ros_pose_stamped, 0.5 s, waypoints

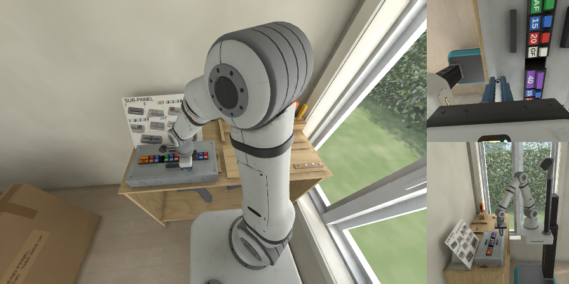R 357 224 110, 0 -2 -100, 100 0 0, 10. Base. Head -5 49. Camera 1 143 694, 65 -6 -76, -9 -100 0
pose: {position: {x: 0.3568, y: 0.2242, z: 0.1096}, orientation: {x: 0.708, y: 0.707, z: -0.006, w: 0.005}}
gripper: {position: 0.0098}
base: {forward: 0.0000, left: 0.0000, turn_left: 0.000}
head: {pan: -0.086, tilt: 0.856}

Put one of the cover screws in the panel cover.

pose: {position: {x: 0.3541, y: 0.4353, z: 0.1087}, orientation: {x: 0.708, y: 0.706, z: -0.004, w: 0.002}}
gripper: {position: 0.0000}
base: {forward: 0.0001, left: 0.0000, turn_left: 0.000}
